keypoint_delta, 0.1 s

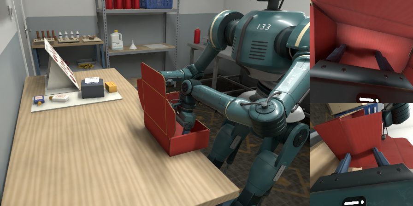R 22 421 967, 20 25 -95, 10 -97 -24, 66. L 84 500 808, -25 96 -10, -37 0 93, 88. Base. Camera 517, 0 40 92, 100 -1 0

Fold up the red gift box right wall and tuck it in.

R501493494496519511501514497 L501508499503500498499501506 B500500500
